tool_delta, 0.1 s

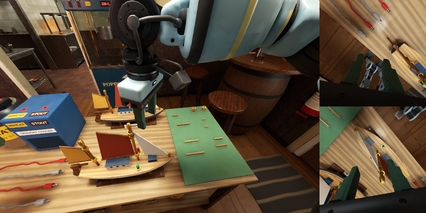R -34 217 222, -1 100 0, -38 0 -92, 50. L -437 258 159, 0 100 0, 79 0 61, 34. Base. Head -8 39. Camera 585, 0 63 77, 100 0 0

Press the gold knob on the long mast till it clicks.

R530493497500501500500 L500500500 E500500
